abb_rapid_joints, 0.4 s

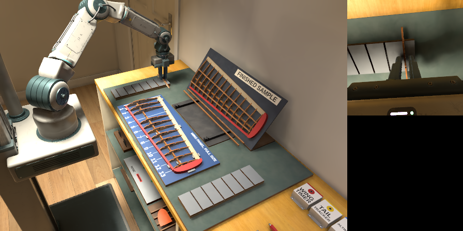R joints -44 54 -36 81 34 56 90, 618 230 54, 0 -1 -100, 100 1 0, 15. Torso joints 540. Base. Camera 66 -926 801, 37 69 -62, 89 -46 2
MoveAbsJ [-43.9,54.3,-35.6,81.0,34.2,55.9,89.7], vmax, fine, tool0;
g_MoveTo 14.5;
Set_torso [540.2];
Set_base [0.0,0.0,0.0];

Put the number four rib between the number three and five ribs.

MoveAbsJ [-43.7,55.1,-35.1,81.1,34.6,54.9,89.5], vmax, fine, tool0;
g_MoveTo 0.0;
